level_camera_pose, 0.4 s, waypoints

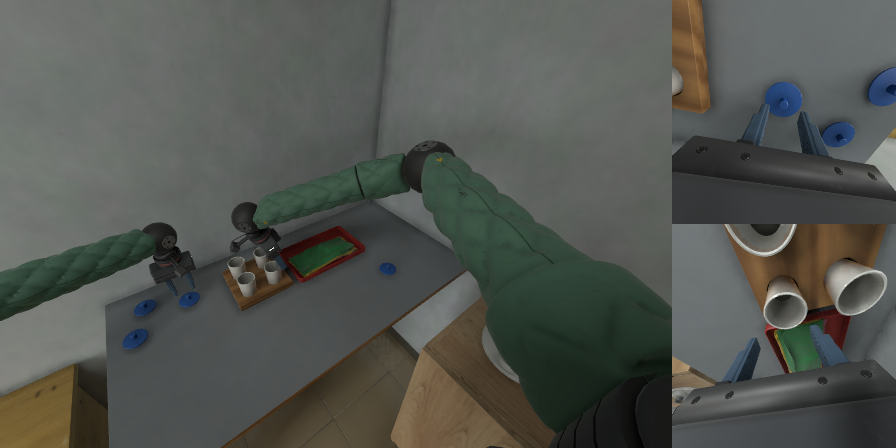R -194 628 668, 27 95 19, -58 0 81, 71. L -491 680 584, 0 100 0, -81 0 -58, 41. Base. Camera 743, 0 58 81, 100 -1 0
R452657417527595519442500581071 L377670396500600500419500442041 B500500500

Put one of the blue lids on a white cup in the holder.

R477655422520597514441500581066 L378670396500600500419500442041
